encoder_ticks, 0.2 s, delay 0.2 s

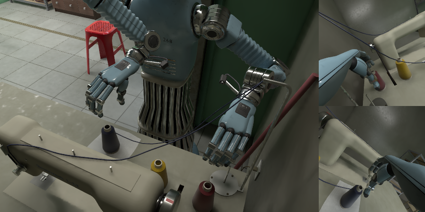R joints 130 27 -111 139 -121 97 -27, 434 -13 198, 22 -9 -97, 95 -21 24, 83, tips 16 40 127, 25 139 127, 6 139 127, -11 140 123, -28 143 106. L joints -18 50 31 137 58 -53 22, 430 326 166, 24 -23 -94, -97 1 -25, 75, tips 16 -43 128, 25 -135 127, 6 -135 127, -11 -136 122, -28 -138 106. Torso joints 368. Camera 861 355 701, -67 -31 -68, -43 90 1
3522,2355,789,3626,670,3154,1741,83,16,40,127,25,139,127,6,139,127,-11,140,123,-28,143,106,1847,2616,2396,3607,2703,1441,2304,75,16,-43,128,25,-135,127,6,-135,127,-11,-136,122,-28,-138,106,368

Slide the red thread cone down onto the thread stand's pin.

3522,2356,789,3626,670,3154,1740,83,16,38,127,25,139,128,6,140,127,-11,140,123,-28,142,107,1864,2693,2381,3585,2707,1451,2207,75,16,-44,127,25,-135,127,6,-135,127,-11,-135,122,-28,-138,106,368
